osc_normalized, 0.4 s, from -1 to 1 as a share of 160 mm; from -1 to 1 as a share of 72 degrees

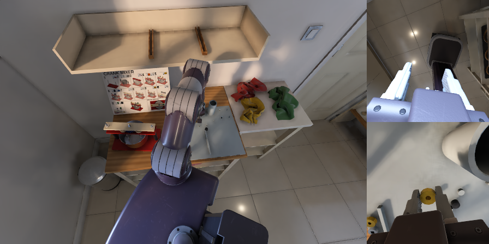R 109 -587 59, 0 -1 -100, -74 -67 1, 29. L 259 249 293, 0 0 -100, 0 -100 0, 60. Base. Head -67 58. Camera -33 -66 897, 21 -48 -85, -92 -40 0

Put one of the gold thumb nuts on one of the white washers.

[0.320, 0.364, 0.307, -0.006, 0.006, 0.036, 0.99, 0.000, 0.000, 0.000, 0.000, 0.000, 0.000, -0.28, 0.000, 0.000, 0.000, 0.000, 0.000]
